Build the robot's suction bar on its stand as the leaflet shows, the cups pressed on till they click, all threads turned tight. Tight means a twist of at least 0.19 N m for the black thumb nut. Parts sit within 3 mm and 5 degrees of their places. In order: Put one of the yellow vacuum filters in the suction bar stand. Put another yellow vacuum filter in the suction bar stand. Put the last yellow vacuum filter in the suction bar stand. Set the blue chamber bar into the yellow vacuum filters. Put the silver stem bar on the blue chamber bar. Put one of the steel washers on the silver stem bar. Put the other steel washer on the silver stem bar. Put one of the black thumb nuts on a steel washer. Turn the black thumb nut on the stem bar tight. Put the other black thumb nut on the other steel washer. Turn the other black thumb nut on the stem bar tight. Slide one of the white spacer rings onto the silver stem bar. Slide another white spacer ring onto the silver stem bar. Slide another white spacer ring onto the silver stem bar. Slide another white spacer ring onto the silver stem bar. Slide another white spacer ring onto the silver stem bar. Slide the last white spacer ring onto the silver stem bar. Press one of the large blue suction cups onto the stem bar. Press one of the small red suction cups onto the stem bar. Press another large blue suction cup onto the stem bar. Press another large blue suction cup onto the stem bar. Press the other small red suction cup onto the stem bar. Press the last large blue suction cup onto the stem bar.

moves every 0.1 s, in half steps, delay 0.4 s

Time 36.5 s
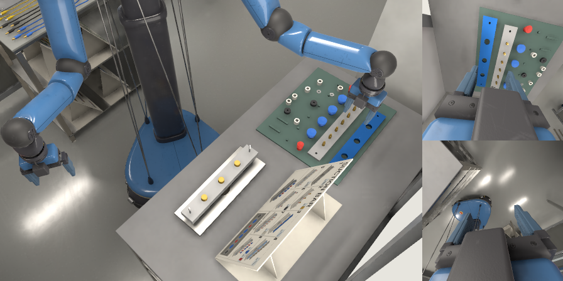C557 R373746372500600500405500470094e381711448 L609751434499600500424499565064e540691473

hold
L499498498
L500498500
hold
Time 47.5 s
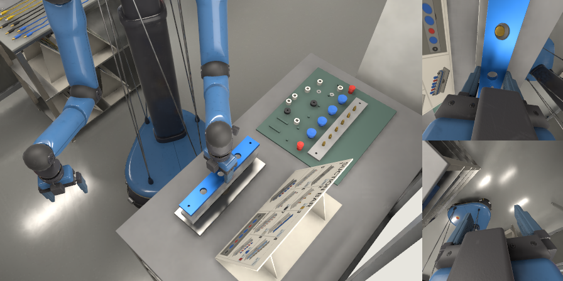C557 R373776372500600500405500470094e381741448 L494774389501600500424500565052e489736467

L500506500
L500506500
L498506501
L498506501
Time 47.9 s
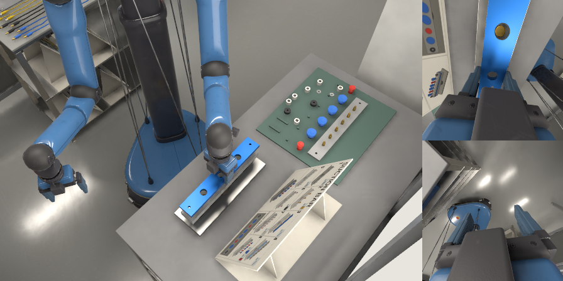C557 R373776372500600500405500470094e381741448 L494776389501600500424500565052e489736467

L498506501
L500506500
L501506502
L501504502
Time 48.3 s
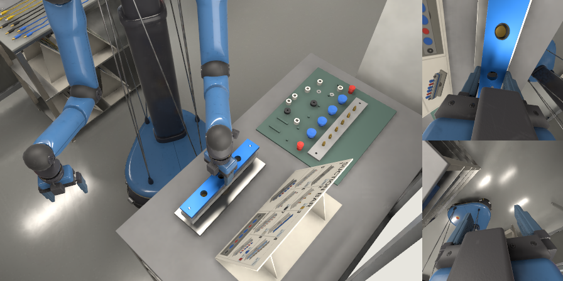C557 R373776372500600500405500470094e381741448 L494778389501600500424500565052e489736467

L500506500
L500506500
L498506501
L498504501
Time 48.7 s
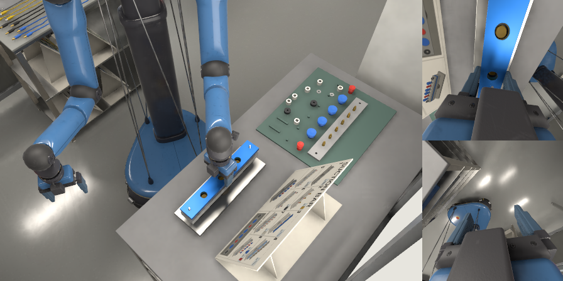C557 R373776372500600500405500470094e381741448 L494781389501600500424500565052e489736468

L498506501
L501506502
L501506502
L500506500
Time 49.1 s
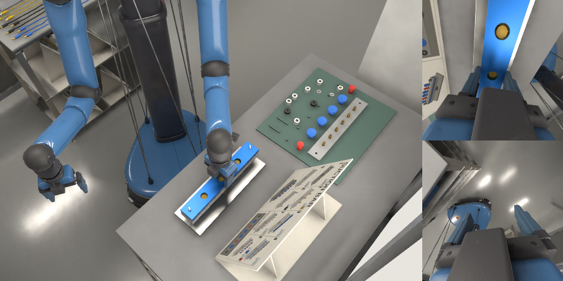C557 R373776372500600500405500470094e381741448 L494783389501600500424500565052e489736468

L500508500
L500496500500500500500
hold
hold
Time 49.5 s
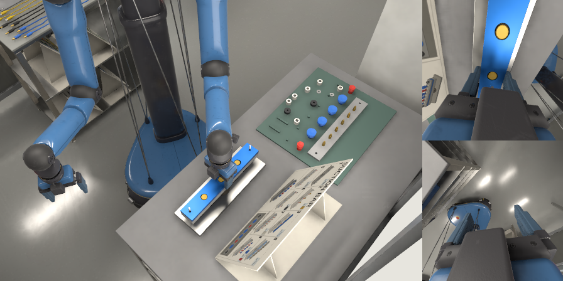C557 R373776372500600500405500470094e381741448 L494785389500600500424500565052e489737469

hold
hold
hold
L500500500500500500512
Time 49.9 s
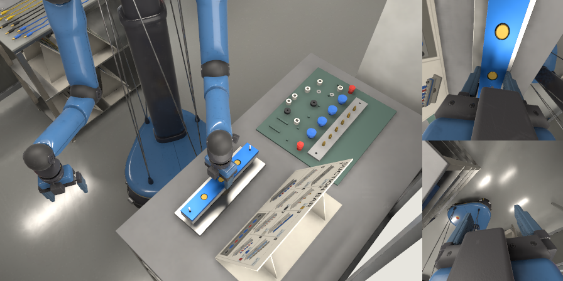C557 R373776372500600500405500470094e381741448 L494785389500600500424500565052e489737468

hold
hold
hold
L499500503
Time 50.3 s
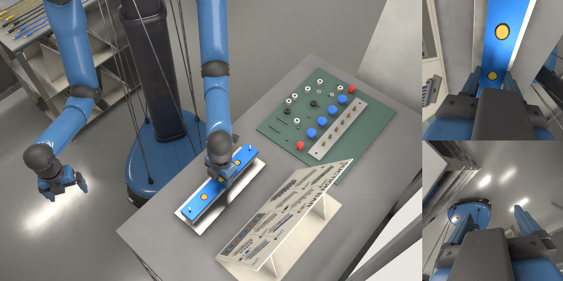C557 R373776372500600500405500470094e381741448 L494785389500600500424500565052e489736468

L499488503
L501474502
L515472508
L535478515500500500496
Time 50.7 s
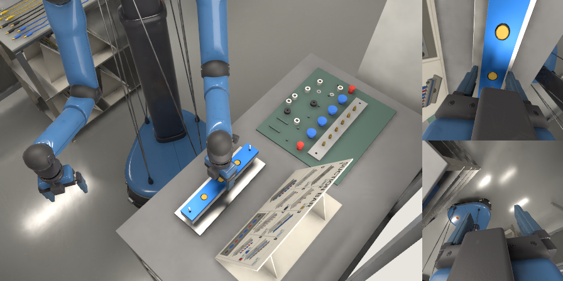C557 R373776372500600500405500470094e381741448 L494785389500600500424500565064e489736468

L544486517
L538494516
L533498514
L530500513
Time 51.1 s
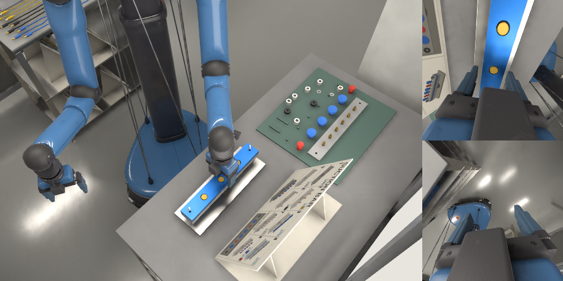C557 R373776372500600500405500470094e381741448 L497780390500600500424500565064e490736468

L546500518
L570498528
L586498537
L596500543
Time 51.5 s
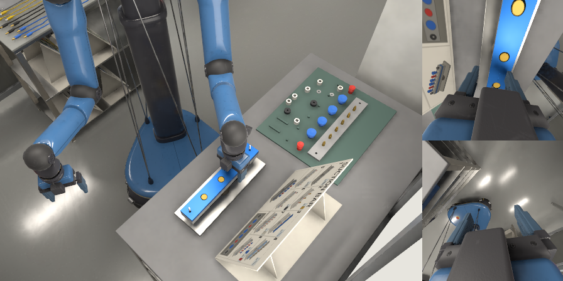C557 R373776372500600500405500470094e381741448 L505779394500600500424500565060e492737470

L603500546
L603500546
L598500547
L599500548
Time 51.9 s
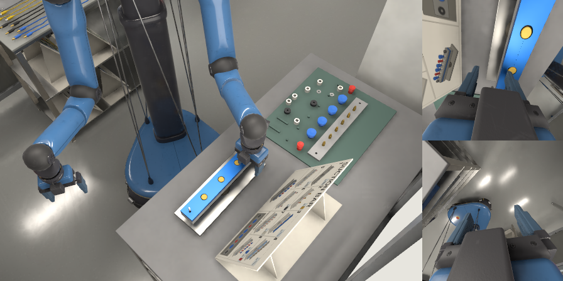C557 R373776372500600500405500470094e381741448 L521779400500600500424500565060e496738474

L598498551
L598498554
L597500556
L595500557
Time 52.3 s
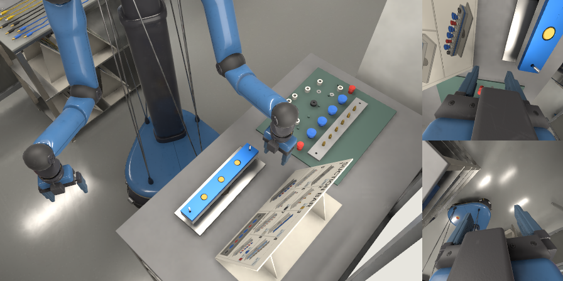C557 R373776372500600500405500470094e381741448 L546779412500600500424500565060e504738477

L592498559
L591498562
L588500566
L587500568
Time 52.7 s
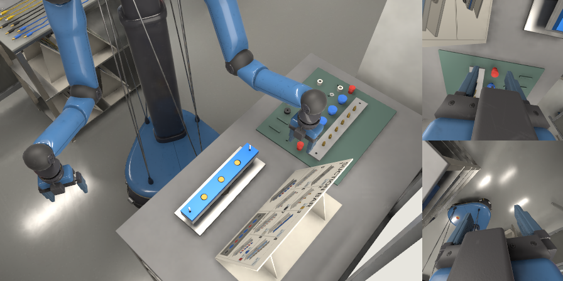C557 R373776372500600500405500470094e381741448 L565779423500600500424500565060e510737479

L586500569
L582502567502502499500
L569518556
L550536541
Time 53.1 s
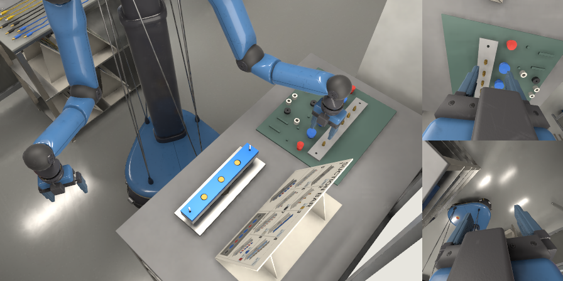C557 R373776372500600500405500470094e381741448 L585779437500600500424500565060e519735481

L529542523
L512536509
L502522504
hold
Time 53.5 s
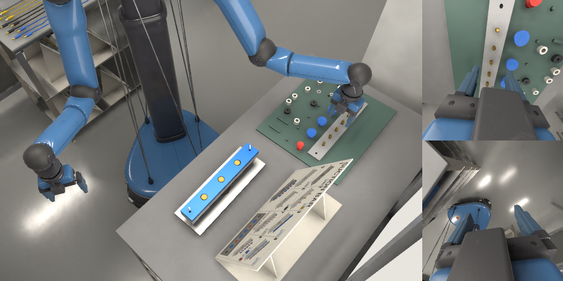C557 R373776373500600500405500470094e381741448 L601782450499600500425499566060e529731483

hold
hold
L499508498
L499518498
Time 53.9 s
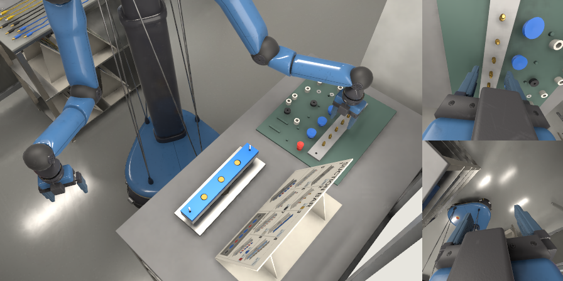C557 R373776372500600500405500470094e381741448 L604788452500600501425499566060e531730484

L500526500
L500528500498498501500
L500528500
L500528500499500498500
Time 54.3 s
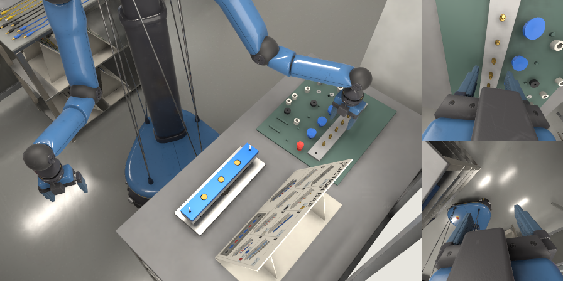C557 R373776372500600500405500470094e381741448 L604790452500600501425500566060e531730484

L500524500
L500518500
hold
hold
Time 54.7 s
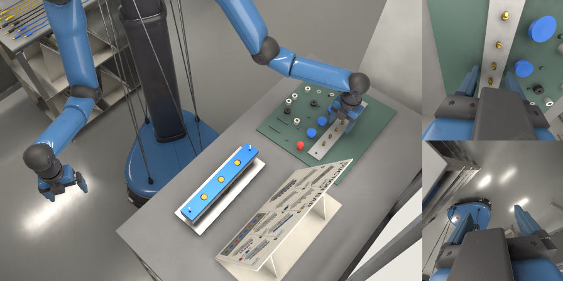C557 R373776372500600500405500470094e381741448 L604797452500600500424500565060e531730484

L500500500500500500460
L498500501500500500460
L500498500500500500460
L500500500500500500460
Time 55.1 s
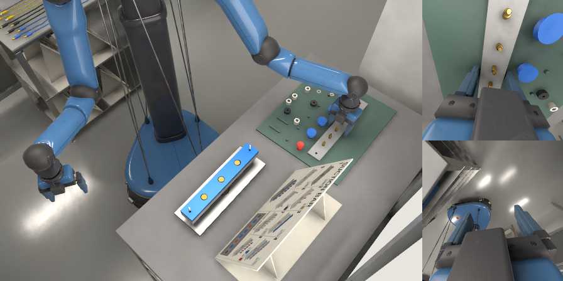C557 R373776372500600500405500470094e381741448 L604799452500600500424500565060e531730484

L500500500500500500490
L500498500500500500490
L500498500500500500490
hold
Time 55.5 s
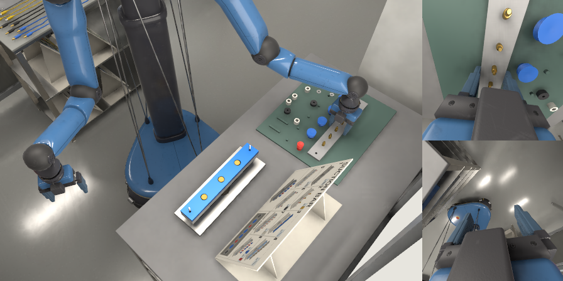C557 R373776372500600500405500470094e381741448 L604799452500600500424500565052e531730484

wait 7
L500480500
L500458500
L493432495
L478412489
L458412477
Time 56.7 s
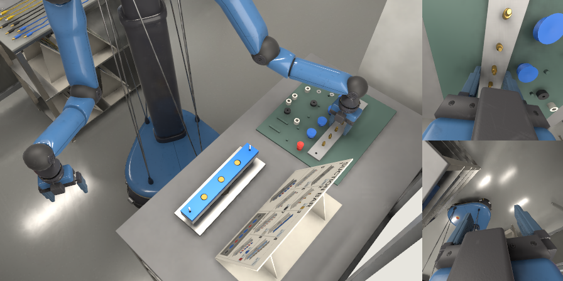C557 R373776372500600500405500470094e381741448 L604799452500600500424500565052e531730484

L441422466
L425440459
L417454452
L410466449498500501500
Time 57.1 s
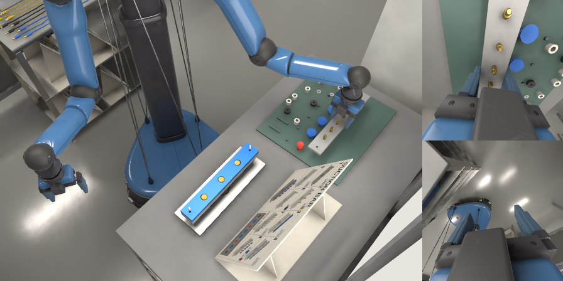C557 R373776372500600500405500470094e381741448 L601784450501600500424501565052e529731484

L410474449497500499500
L409482447495500496500
L409488445494500494500
L407494446494502497500
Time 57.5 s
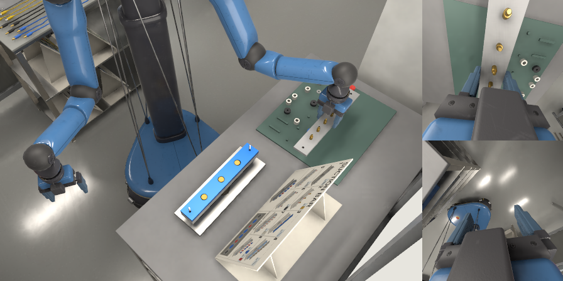C557 R373776372500600500405500470094e381741448 L584772441501600500424501565052e520735483

L408496448
L408496448496500500500
L407498446
L405498447496500502500
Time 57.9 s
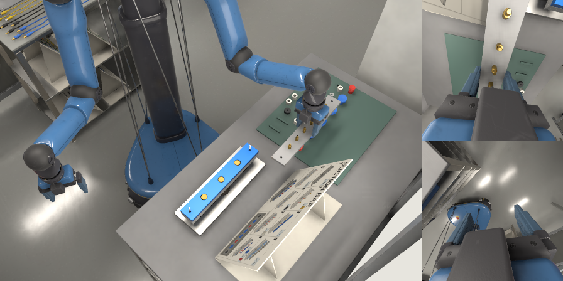C557 R373776372500600500405500470094e381741448 L562769427505600496424506565052e507739483

L405496447
L407496446499502503500
L407496446500502504500
L407496446500500504500
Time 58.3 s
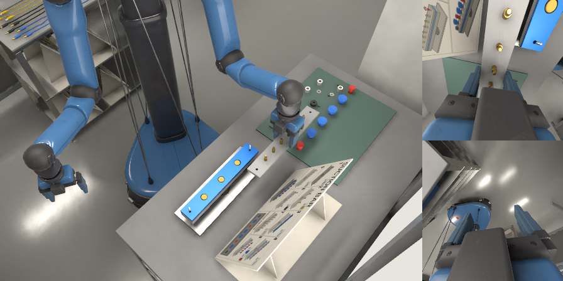C557 R373776372500600500405500470094e381741448 L545769417505600494424507565052e502740483

L406498449502500504500
L406498449502500504500
L408498448504500503500
L413500454506500503500
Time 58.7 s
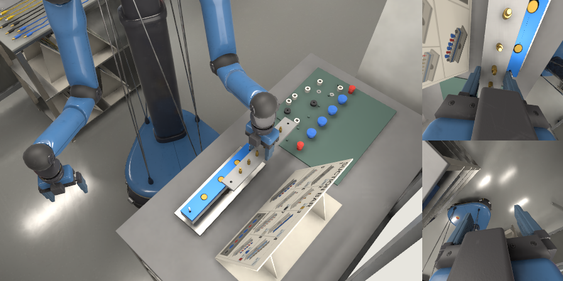C557 R373776372500600500405500470094e381741448 L522769404503600494424506565052e496740478

L423504460508502502500
L448508471
L470510482
L487506493
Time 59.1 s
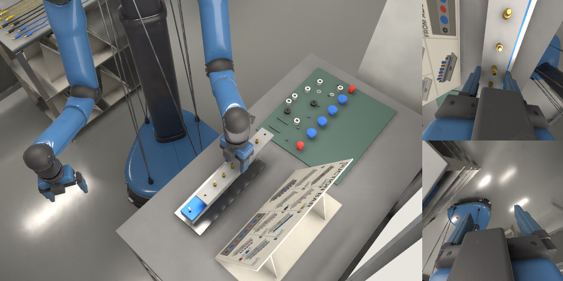C557 R373776372500600500405500470094e381741448 L502770394501600498424502565052e492737470

hold
hold
hold
hold
